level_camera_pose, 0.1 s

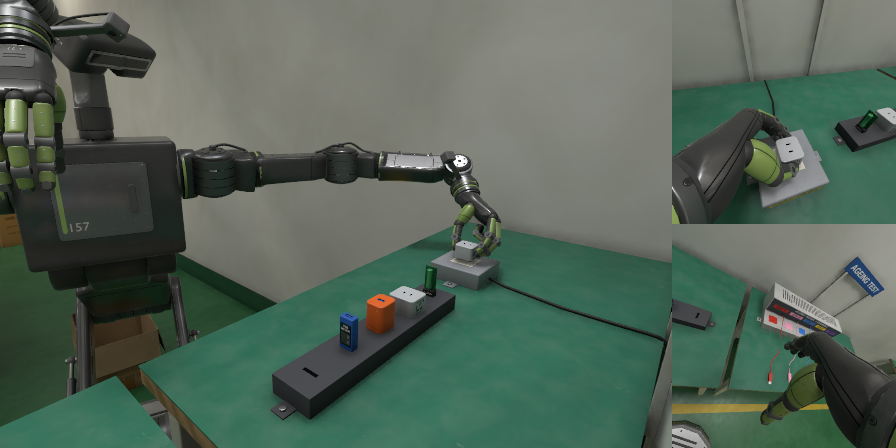R -324 73 449, 0 100 0, 44 0 -90, 96, tips 15 -12 123, 21 106 124, 4 106 125, -13 107 122, -28 104 102. L 290 292 812, -42 78 -46, -74 1 68, 34, tips 16 -21 124, 24 -69 125, 6 -69 125, -10 -43 56, -22 -42 51. Base. Camera 358, 0 28 96, 100 -1 0
R419518362500600500544500410096t500500500i500500500m500500500r500500500l500500500 L573573453458578454426501568034t500500500i500500500m500500500r500500500l500500500 B500500500

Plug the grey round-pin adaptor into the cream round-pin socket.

L572576453458578454426500568019t503460485i497520494m499520492
